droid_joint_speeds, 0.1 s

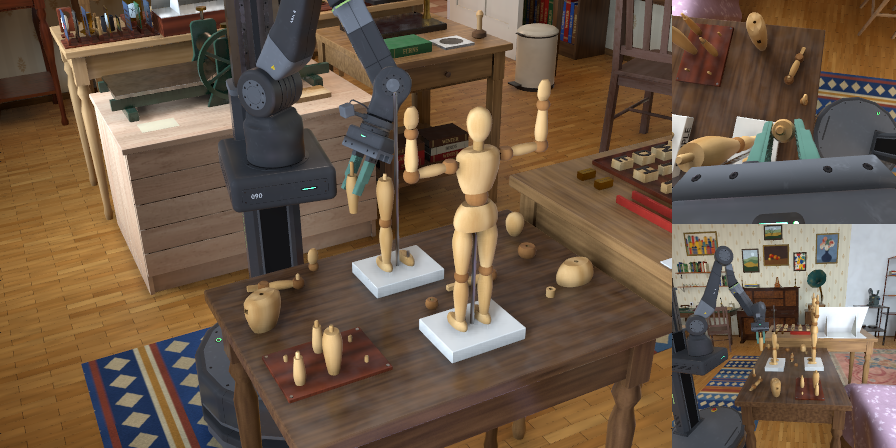R joints -41 33 115 -40 49 139, 425 105 933, 21 -46 -86, -91 -40 -1, 26. Torso joints 466. Base. Camera 1894 -256 1638, -87 19 -46, 24 97 -5

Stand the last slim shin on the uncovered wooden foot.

[-0.59, 0.26, -0.40, 0.46, 0.34, 0.30, 0.80, 0.000, 0.000, 0.000, 0.00]
